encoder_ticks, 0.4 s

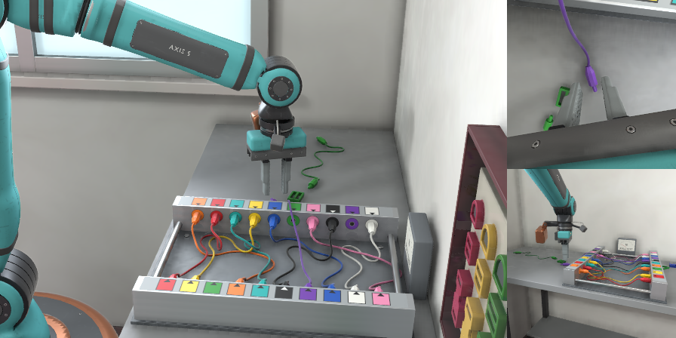R joints -12 0 112 0 68 -97, 624 122 46, 0 0 -100, -95 -32 0, 27. Camera 712 -1121 651, -10 91 -41, 99 11 0
1910,2051,3319,2050,2821,948,27

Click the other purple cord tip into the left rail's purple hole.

1912,2062,3346,2050,2782,916,27
